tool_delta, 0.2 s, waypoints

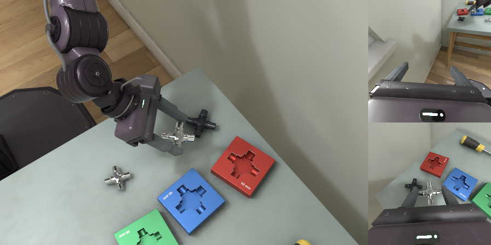R -33 667 352, 67 74 -8, -12 0 -99, 61. L -317 556 907, 73 59 -34, -55 22 -80, 110. Camera 742, -3 87 49, 100 3 0

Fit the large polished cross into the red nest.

R528505519489500513490 L500500500500500500500
